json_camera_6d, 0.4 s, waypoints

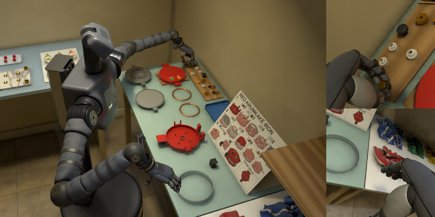R -3 295 1306, -4 75 66, 100 4 1, 96, tips 15 -12 123, 21 106 124, 4 106 125, -13 107 122, -28 104 102. L 161 -309 2255, -4 75 66, -100 -6 1, 14, tips 15 -31 124, 24 -60 125, 7 -60 125, -10 -41 57, -22 -41 52. Base. Camera 1295, 4 -75 -66
{"right": {"position": [-0.003, 0.295, 1.306], "rotation": [0.014, -0.657, 0.754, 0.999, 0.038, 0.014], "gripper": 0.096, "thumb": [0.015, -0.012, 0.123], "index": [0.021, 0.106, 0.124], "middle": [0.004, 0.106, 0.125], "ring": [-0.013, 0.107, 0.122], "little": [-0.028, 0.104, 0.102]}, "left": {"position": [0.161, -0.309, 2.255], "rotation": [-0.050, 0.656, -0.753, -0.998, -0.059, 0.014], "gripper": 0.014, "thumb": [0.015, -0.031, 0.124], "index": [0.024, -0.060, 0.125], "middle": [0.007, -0.060, 0.125], "ring": [-0.010, -0.041, 0.057], "little": [-0.022, -0.041, 0.052]}, "base": [0.000, 0.000, 0.000]}

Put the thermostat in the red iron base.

{"right": {"position": [-0.004, 0.295, 1.306], "rotation": [0.014, -0.658, 0.753, 0.999, 0.037, 0.013], "gripper": 0.096, "thumb": [0.015, -0.012, 0.123], "index": [0.021, 0.106, 0.124], "middle": [0.004, 0.106, 0.125], "ring": [-0.013, 0.107, 0.122], "little": [-0.028, 0.104, 0.102]}, "left": {"position": [0.155, -0.270, 2.178], "rotation": [-0.051, 0.656, -0.753, -0.998, -0.062, 0.014], "gripper": 0.001, "thumb": [0.017, -0.052, 0.117], "index": [0.022, -0.049, 0.121], "middle": [0.005, -0.051, 0.121], "ring": [-0.011, -0.042, 0.056], "little": [-0.021, -0.041, 0.051]}, "base": [0.000, 0.000, 0.000]}
